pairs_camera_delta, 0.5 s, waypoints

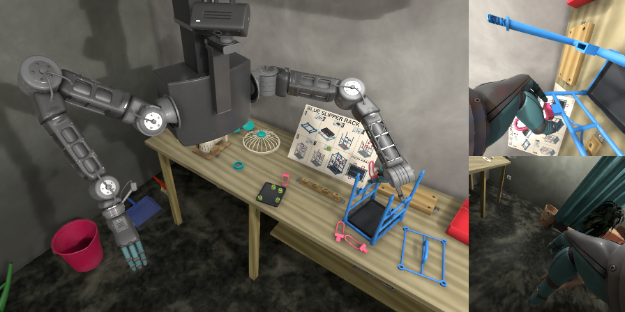R -311 295 967, 3 78 63, 54 52 -66, 96, tips 15 -12 123, 21 106 124, 4 106 125, -13 107 122. L 591 91 1279, -38 25 89, -81 38 -45, 32, tips 15 -15 124, 15 -79 125, 6 -44 70, -10 -40 63. Base. Camera 1078, -3 -78 -63

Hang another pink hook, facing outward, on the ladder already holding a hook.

L: position x=+7 y=-5 z=-21 thumb thumb_x=+0 thumb_y=+0 thumb_z=+0 index index_x=+0 index_y=+0 index_z=+0 middle middle_x=+0 middle_y=+0 middle_z=+4 ring ring_x=+0 ring_y=+0 ring_z=+3 | base forward=+0 left=+0 turn_left=+0.0
